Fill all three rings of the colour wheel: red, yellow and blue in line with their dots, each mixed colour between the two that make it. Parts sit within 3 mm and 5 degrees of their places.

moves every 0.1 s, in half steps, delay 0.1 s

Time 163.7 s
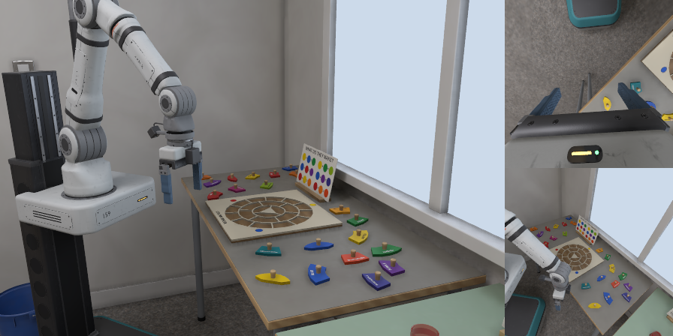C515 R456586513501600500547500588110e398471558

hold
B503500500
B512500500
B524500500
B533500500
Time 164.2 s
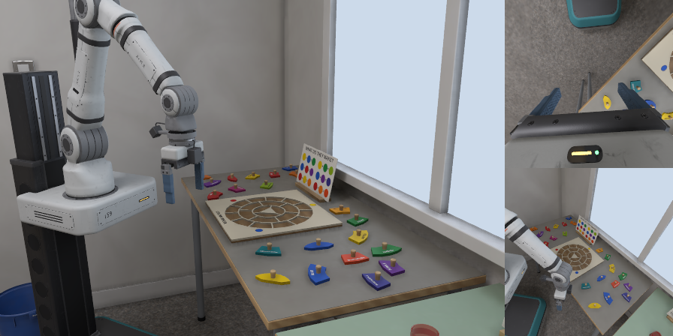C515 R459586512501600499547500588110e400471557

B538500500
B539500500
B536500500
B529500500
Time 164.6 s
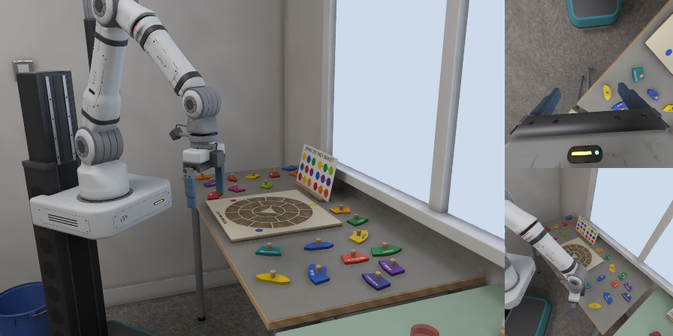C515 R473586504501600500547500588110e413471550

B518500500
B508500503
B505500512
B509500529
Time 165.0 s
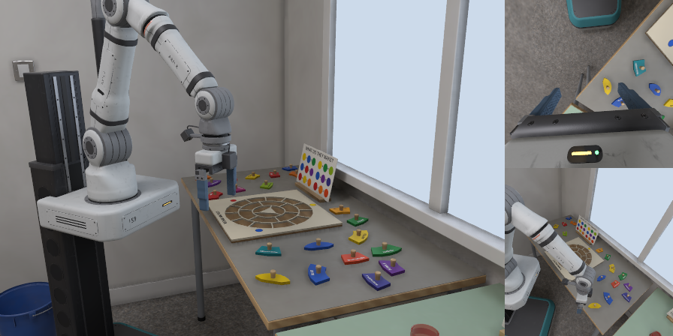C515 R479586501501600500547500588110e421471546

R504502501 B513501549
B517501567
R500500502 B519502582
R502500502 B522504590
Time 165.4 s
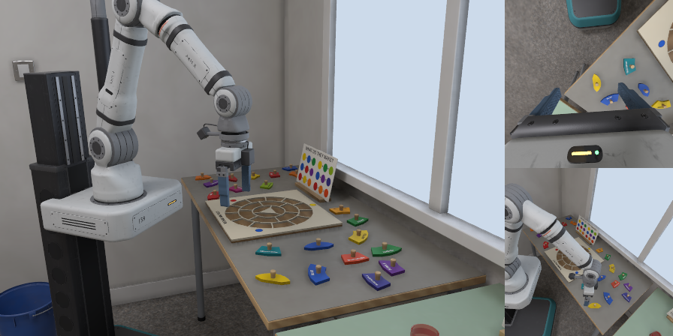C515 R491586510501600500537500593110e428471547

R504500503 B522504593
B522506593
B521508582
B516508566
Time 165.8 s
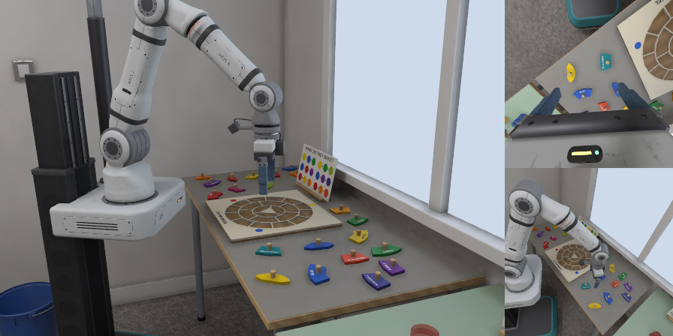C515 R511586531501600500516500599110e440471554

R496500497 B510509544
B505512517
R500500498
hold
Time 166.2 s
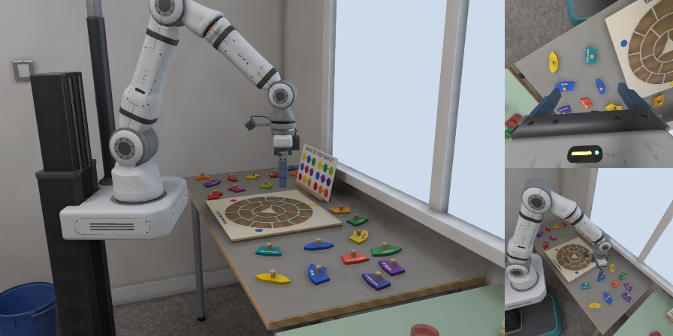C515 R520586543501600500505500600110e448471558

R496498497
hold
hold
hold
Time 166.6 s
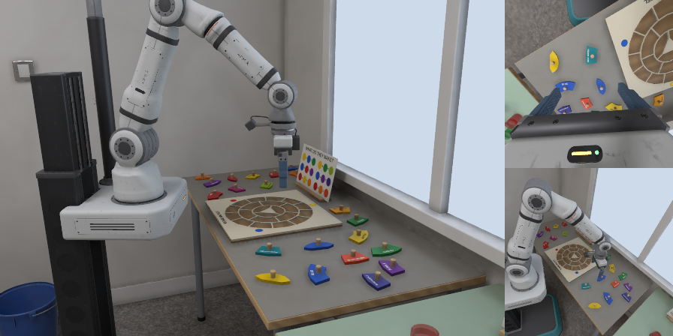C515 R520586542501600500505500600110e448471558

hold
R500502500500500500460 B500500500
R496516501500500500460
R493538505500500500460
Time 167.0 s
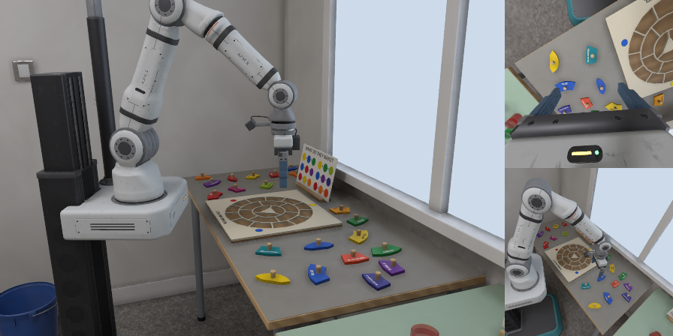C515 R520586542501600500505500600110e449471558

R480566509500500500460
R473590514500502500460
R473610516500508500460
R471618516500514500460
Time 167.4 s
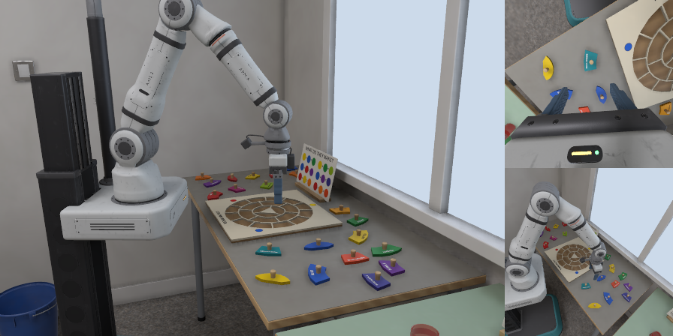C515 R516602544501600500507500600075e455473557

R474610512500518500460
R480598509500518500500
R489572506500512500500
R493548505
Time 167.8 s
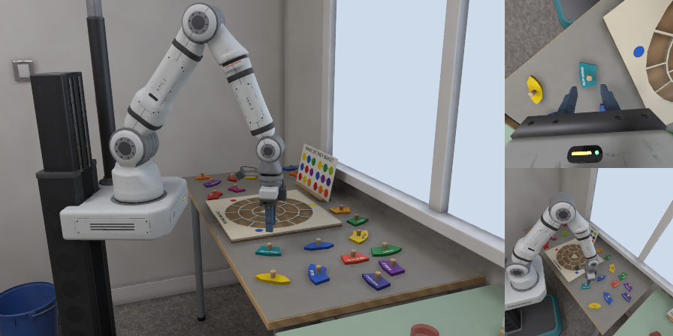C515 R511625547500600500519500598039e469482555

R498528502500502500500
R498516500
R500508500
hold
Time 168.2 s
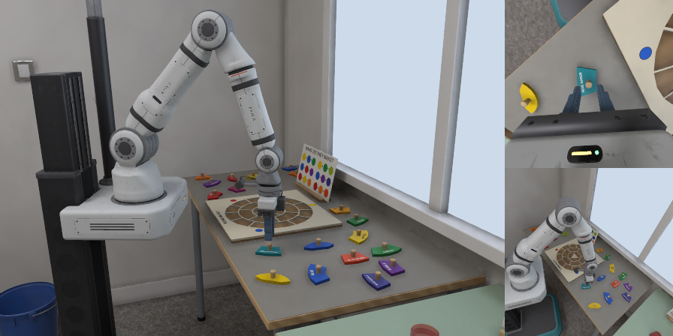C515 R510630547500600500520500598030e475486554

hold
hold
R500510500
R498520500
R500532500
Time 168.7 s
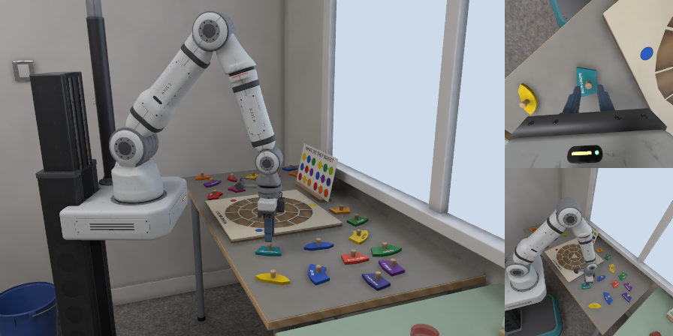C515 R510632547500600500520500598030e476487554

R500536500
R500532500
R498522500
hold
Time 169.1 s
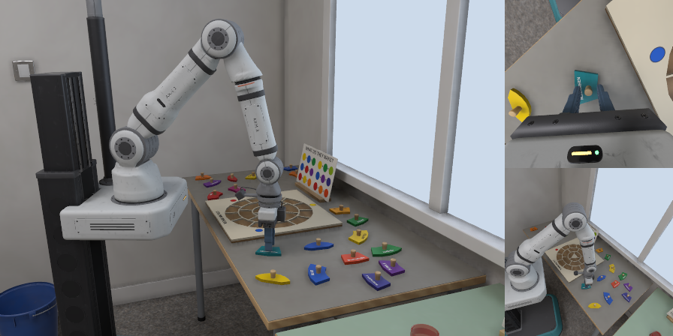C515 R510639547500600500520500598030e481492553

R500502500
hold
R500500500500500500469
hold
hold
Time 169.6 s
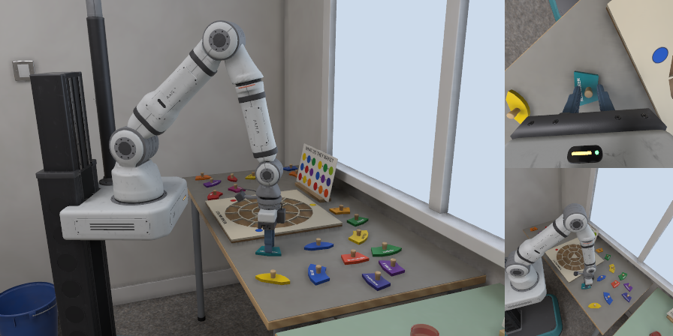C515 R510639547500600500520500598029e482493552

hold
hold
hold
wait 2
R500480502
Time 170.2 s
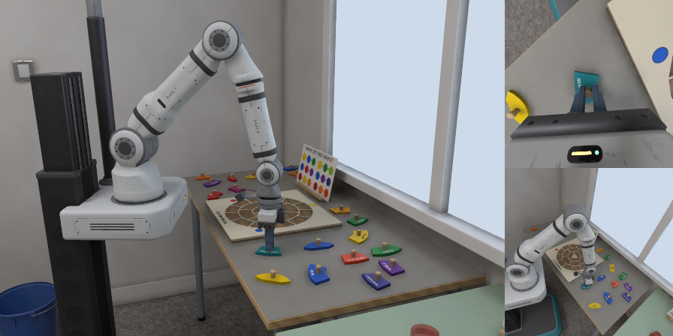C515 R510639547500600500520500598013e482493552

R503460509
R510444536500496500500
R519442570500492500500
R528458602500480500500
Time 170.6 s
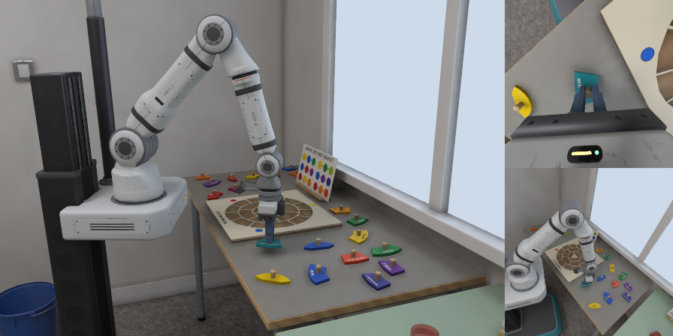C515 R511632550500600500519500598012e477488555

R533480619500464500500
R536498626502450500500
R535506623502444500500
R526514602502452500500
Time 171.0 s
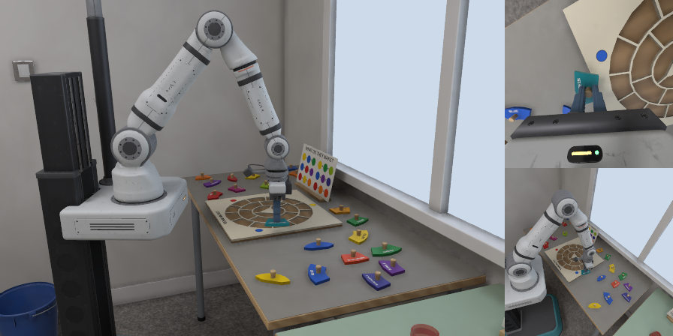C515 R517627574500600499495501600012e475486571

R520520574502466500500
R511524542502482500500
R507522519
R501518506
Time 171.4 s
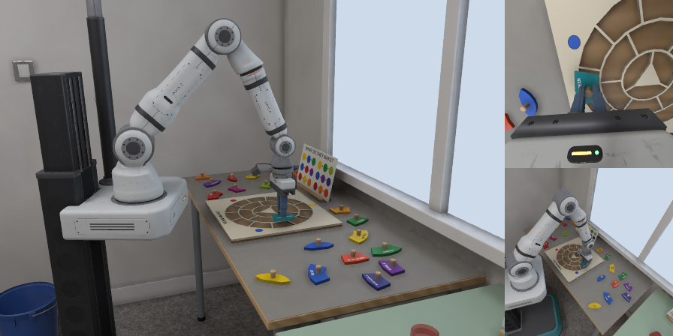C515 R522630590500600500470500595012e479490581

R502510500
R500506500
hold
hold
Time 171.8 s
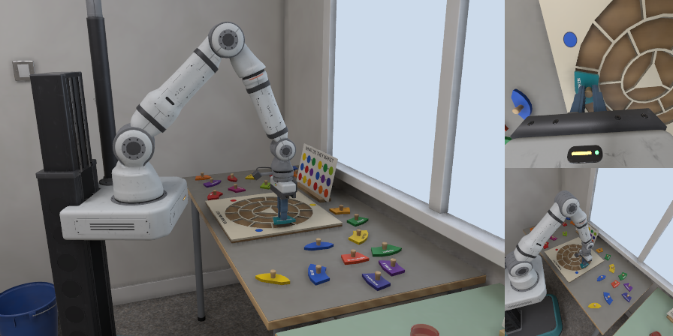C515 R522633591500600500469500595012e481492581

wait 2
R498504500
R498510500
R498512500
R500510500
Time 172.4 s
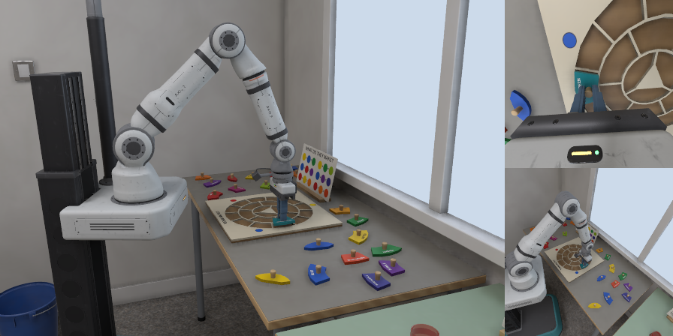C515 R522634591500600500469500595012e482493582

R500508500
R500508500
R500508500
R500506500
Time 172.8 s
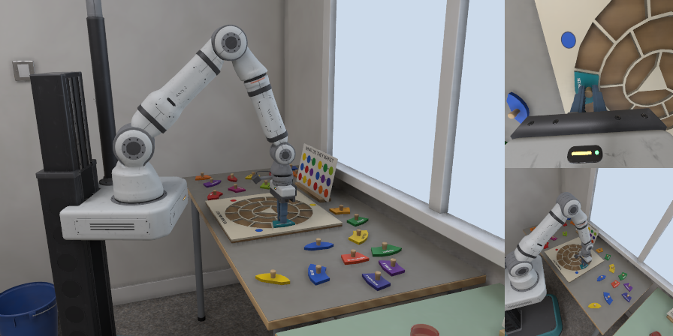C515 R522637591500600500469500595012e483495582

hold
hold
R500500500500500500517
hold
hold
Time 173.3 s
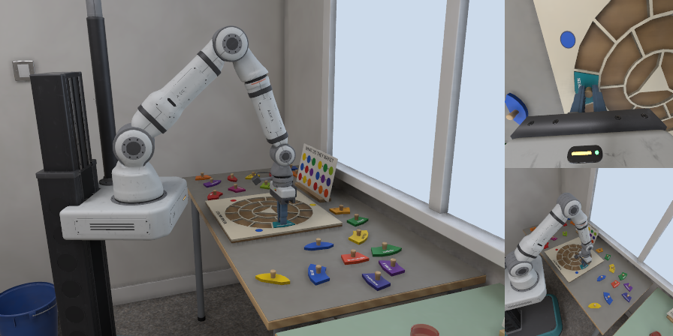C515 R522637591500600500469500595012e484495582

hold
hold
hold
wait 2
R501484496
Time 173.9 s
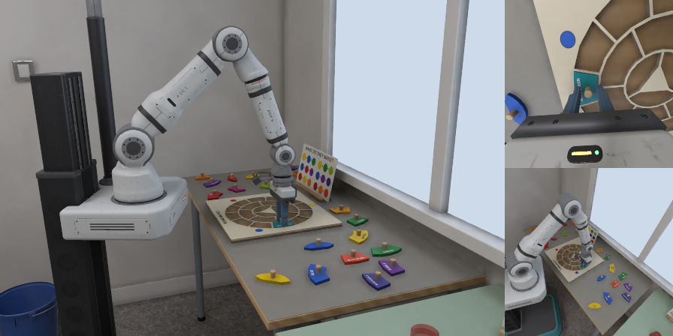C515 R522637591500600500469500595029e484495582

R506468489
R522462467500506500500
R538466443500516500500
R549478423500536500500
